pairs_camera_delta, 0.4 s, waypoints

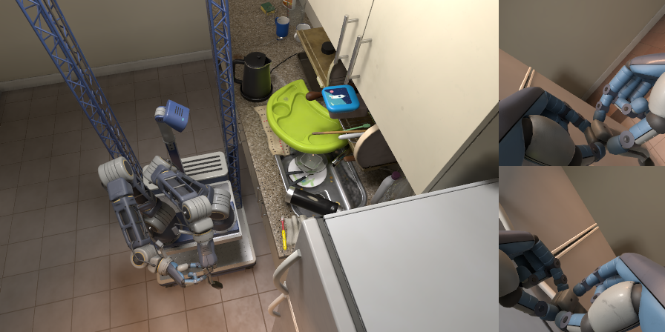R -156 352 1150, 97 -17 15, 22 74 -63, 13, tips 13 21 105, 13 58 105, 5 37 59, -9 34 55. L -137 341 1143, 6 70 71, -27 -68 69, 7, tips 12 -26 104, 13 -53 105, 6 -38 53, -9 -36 47. Camera 2238, -1 -55 -84

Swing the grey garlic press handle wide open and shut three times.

R: position x=+0 y=+1 z=+1 rotation rx=+0.0 ry=+0.5 rz=+0.7 grip=-1 thumb thumb_x=+0 thumb_y=+0 thumb_z=+0 index index_x=+0 index_y=+0 index_z=+0 middle middle_x=+0 middle_y=+0 middle_z=+3 ring ring_x=+0 ring_y=+0 ring_z=+0 | L: position x=+0 y=+0 z=+0 grip=-7 thumb thumb_x=+2 thumb_y=-15 thumb_z=-5 index index_x=+2 index_y=+13 index_z=-5 middle middle_x=+0 middle_y=+0 middle_z=+1 ring ring_x=+0 ring_y=+0 ring_z=+0
